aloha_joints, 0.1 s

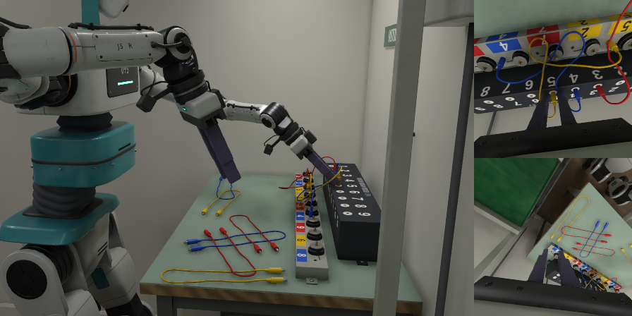R joints 115 71 -104 128 90 -70 29, 438 -236 1031, 37 20 -91, -48 87 0, 26. L joints 60 39 -68 88 33 -60 52, 685 228 900, 71 0 -71, 1 100 0, 22. Torso joints 378. Base. Camera 551 -1053 1251, -12 97 -22, 99 12 1
[1.054, 0.684, -1.185, 1.529, 0.583, -1.050, 0.909, 0.17, 1.999, 1.238, -1.811, 2.238, 1.568, -1.230, 0.514, 0.21, 0.378, 0.000, 0.000, 0.000]

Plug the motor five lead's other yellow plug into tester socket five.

[1.046, 0.709, -1.159, 1.604, 0.595, -1.099, 0.962, 0.17, 1.999, 1.240, -1.811, 2.239, 1.568, -1.230, 0.514, 0.21, 0.378, 0.000, 0.000, 0.000]
